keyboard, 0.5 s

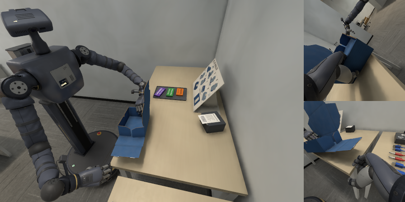R -287 672 335, 5 74 67, 100 -8 2, 42, tips 15 18 124, 21 75 126, 4 75 125, -13 75 121, -27 78 109. L -115 696 736, 20 87 -46, 40 35 85, 3, tips 17 -39 122, 20 -59 124, 3 -54 125, -12 -52 121, -27 -56 110. Base. Camera 721, -4 62 79, 100 6 0

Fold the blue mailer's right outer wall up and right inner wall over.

R> d62 r26 w2 q9 L> a1 f1 s4 i11 l3 x3
